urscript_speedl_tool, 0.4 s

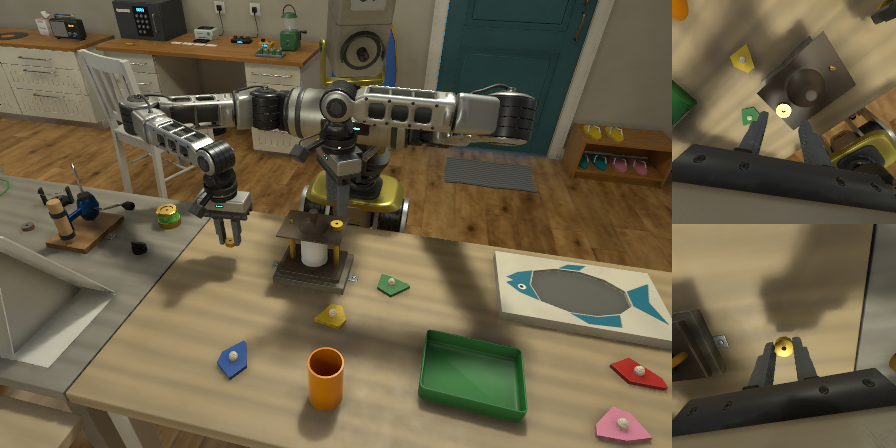R -237 604 782, 1 100 1, -99 0 15, 24. L 8 464 723, -1 100 0, -38 0 92, 43. Base. Camera 659, 1 58 81, 100 -1 0

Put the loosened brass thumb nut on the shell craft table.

speedl(in_tool([0.000, 0.002, 0.078, 0.00, 0.02, 0.14]), a=5) # right
rq_move(255) # right
speedl(in_tool([0.002, 0.001, -0.001, 0.00, -0.01, 0.00]), a=5) # left
rq_move(154) # left
set_base([0.000, 0.000, 0.000])
